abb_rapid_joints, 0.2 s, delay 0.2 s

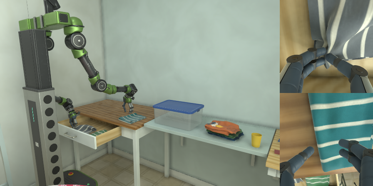R joints 12 20 64 40 -90 80, 576 -254 848, 0 0 -100, -7 -100 0, 51, tips 0 -34 145, 12 33 146, -12 34 146. L joints 4 -24 85 43 -71 62, 256 160 708, 7 0 -100, -8 -100 -1, 0, tips 0 7 142, 12 -9 145, -12 -8 145. Torso joints 744. Base. Camera -814 -1507 1400, 77 61 -20, 62 -79 -2
T_ROB_R: MoveAbsJ [12.0,20.1,63.5,39.6,-90.1,79.7], vmax, fine, tool0;
T_ROB_R: g_MoveTo 50.9;
T_ROB_R: Set_thumb [0.0,-34.4,145.5];
T_ROB_R: Set_index [11.5,33.3,146.2];
T_ROB_R: Set_middle [-11.5,33.9,146.5];
T_ROB_L: MoveAbsJ [3.7,-23.9,85.4,42.7,-70.6,62.0], vmax, fine, tool0;
T_ROB_L: g_MoveTo 0.0;
T_ROB_L: Set_thumb [0.0,7.1,142.1];
T_ROB_L: Set_index [11.5,-8.6,145.3];
T_ROB_L: Set_middle [-11.5,-8.2,144.7];
Set_torso [744.2];
Set_base [0.0,0.0,0.0];

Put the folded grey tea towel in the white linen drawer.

T_ROB_R: g_MoveTo 50.5;
T_ROB_R: Set_thumb [0.0,-34.9,145.4];
T_ROB_R: Set_index [11.5,33.4,146.1];
T_ROB_R: Set_middle [-11.5,33.6,146.5];
T_ROB_L: MoveAbsJ [3.0,-24.0,85.1,43.0,-70.0,62.3], vmax, fine, tool0;
T_ROB_L: g_MoveTo 0.1;
T_ROB_L: Set_thumb [0.0,-1.9,138.1];
T_ROB_L: Set_index [11.5,-0.1,141.9];
T_ROB_L: Set_middle [-11.5,-0.5,141.5];
